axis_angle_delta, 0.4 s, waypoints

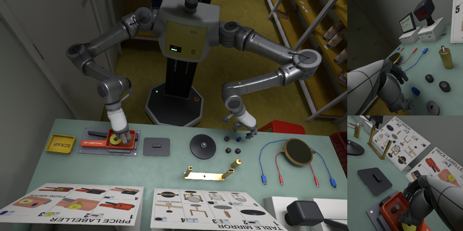R 677 -188 896, 7 5 -100, 87 48 9, 39, tips 14 23 134, 25 78 135, 7 79 135, -11 43 71. L 549 371 886, 2 8 -100, -26 -96 -9, 49, tips 13 -18 134, 25 -83 136, 7 -83 135, -11 -43 71. Base. Camera 1022 28 1731, -51 -1 -86, -16 98 8

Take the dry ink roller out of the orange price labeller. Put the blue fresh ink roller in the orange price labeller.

right position: 0.0 -0.2 0.0; gripper: 3.9; thumb: 0.0 0.0 0.0; index: 0.0 -0.1 0.0; ring: 0.0 0.0 -0.1
left position: 0.0 -0.2 -0.1; gripper: 4.9; thumb: 0.0 0.1 0.0; index: 0.0 0.0 0.0; middle: 0.0 0.0 0.0; ring: 0.0 0.0 0.0
base: 0.0 0.0 0.0
